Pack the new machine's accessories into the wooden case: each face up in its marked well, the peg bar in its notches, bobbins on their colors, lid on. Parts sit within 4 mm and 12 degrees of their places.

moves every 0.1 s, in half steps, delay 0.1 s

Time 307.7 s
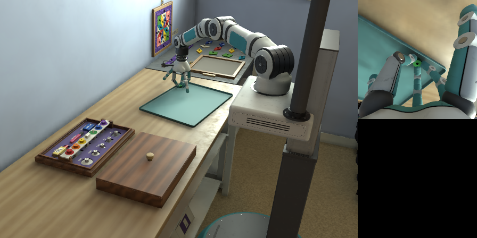C528 R509712743500600500579500561015t500485647i606465635m509513646r491513647l393465634e551608660

Ri494502504l506502504
R501498496i494502504l506502504
R499488492502498500500i494502504r505491495l507502504
R494476485502494500500i493502504l507502504
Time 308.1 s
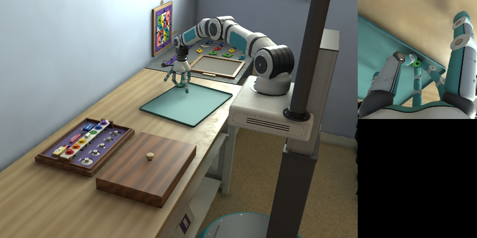C528 R509712743500600500579500561015t500485646i599468640m509512646r491513647l401468639e551607660

R482464467500488500500l507502504
R471462448500482500500l506502503
R457462428500472500500i496501502m495493496l505502503
R448464410500464500500
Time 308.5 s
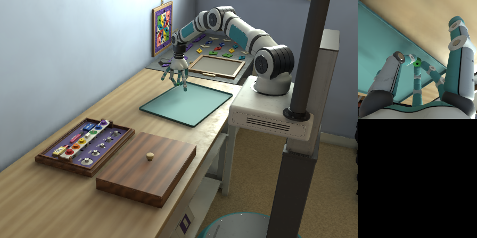C528 R504705735500600501571499570015t500485646i593470643m509512646r491513647l409470644e549596657

R439468399500460500500
R436470392498460500500
R436474390498458500500i498501501
R436478390498456500500
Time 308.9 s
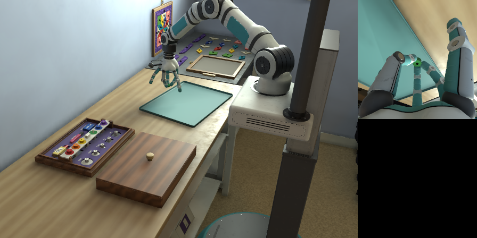C528 R490699713500600501547499588015t500485646i590470645m509513646r491513647l411471645e543580647

R434482390498458500500
R434482390500458500500
R436484390500456500500
R436486390498456500500
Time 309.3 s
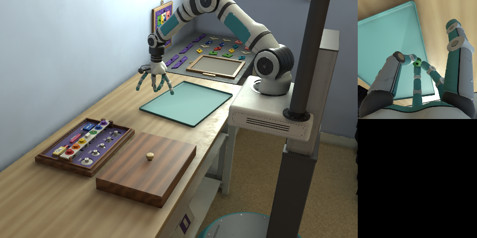C528 R475695689500600501515499599015t500485646i589471645m509513646r491513647l411471645e536571634

R434486390498458500500
R434488392498458500500
R436490392500458502500
R436492390500456502500
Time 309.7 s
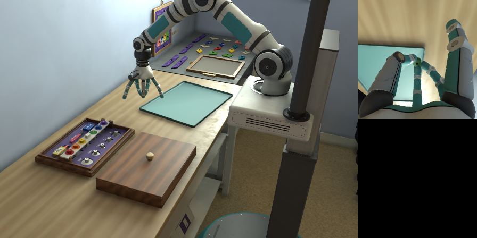C528 R460693665500600501482499598015t500485646i589471645m509513646r491513647l411471645e529568622

R434490390498456500500
R434492392498458500500
R436496392498458500500
R436496392500456500500
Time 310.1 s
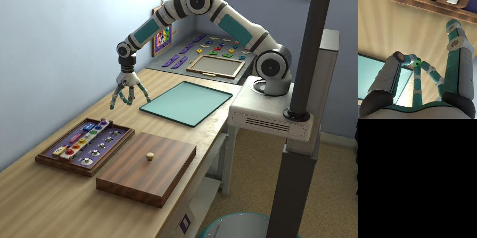C528 R446691640500600501451499587015t500485646i589471645m509513646r491513647l411471645e523568611

R436496390500456502500
R436498392498456502500
R436500392498458500500
R437504397500458500500
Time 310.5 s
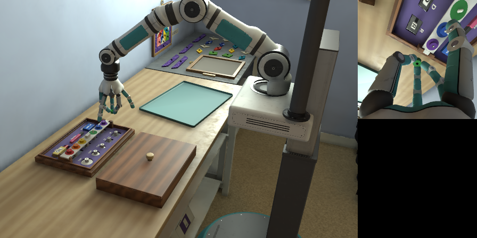C528 R431691616500600501425500566015t500485646i589471645m509513646r491513647l411471645e516572599

R444508408500462502500
R454510421498468502500
R466510441498476502500
R475512458500484502500
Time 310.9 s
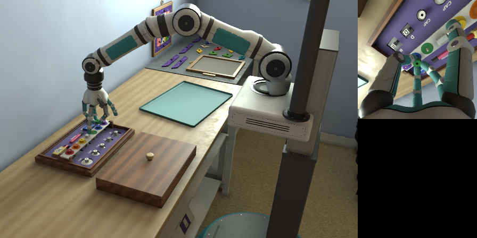C528 R419693596500600501410500544015t500485646i589471645m509513646r491513647l411471645e510582589

R487512476500492500500
R495510489500496500500
R500504498
hold
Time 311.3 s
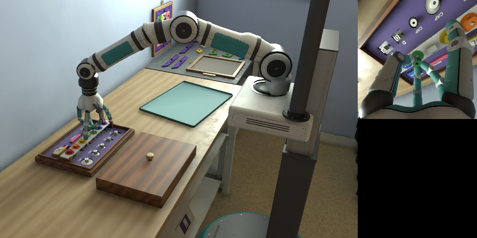C528 R416696592500600501408500538015t500485646i589471645m509513646r491513647l411471645e507588586

R502496502498500502500
hold
hold
R504498501
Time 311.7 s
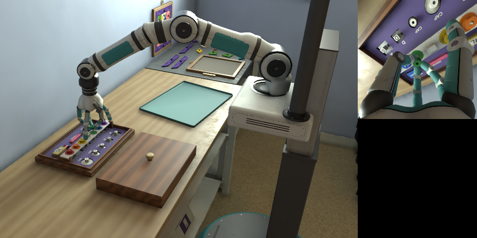C528 R416696592500600500407500538015t500485646i589471645m509513646r491513647l411471645e507588587

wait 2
R505498497504500501500
R505498495
R505498495502500498500
R504500501
